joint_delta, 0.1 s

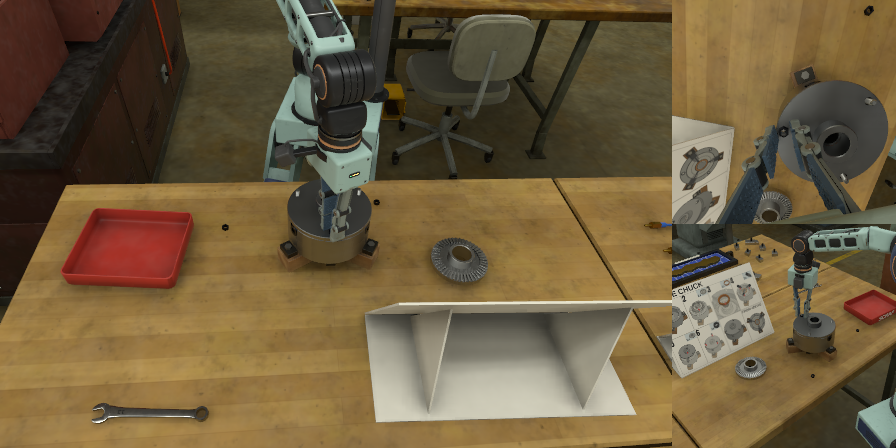R joints 22 32 52 85 -26 75 83, 536 115 1002, 0 0 -100, -78 -62 0, 20. Torso joints 273. Base. Camera 1079 175 1583, -68 -7 -73, -16 99 6

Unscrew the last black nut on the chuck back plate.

R467480442500536488749500
